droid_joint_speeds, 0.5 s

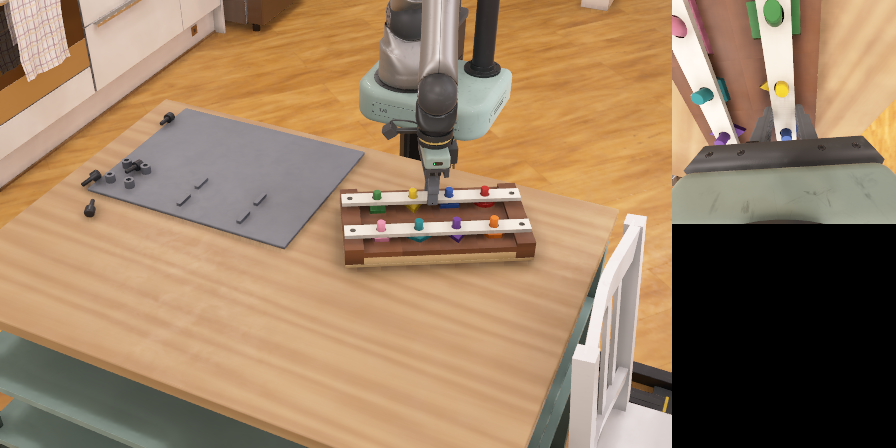R joints -35 30 -10 111 8 40 83, 467 219 63, 0 0 -100, -88 -47 0, 31. Torso joints 480. Camera 1871 694 1098, -72 -35 -60, -43 90 -1

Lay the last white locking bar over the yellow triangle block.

[0.01, 0.00, 0.01, 0.01, 0.00, -0.01, -0.02, 0.58, 0.000]
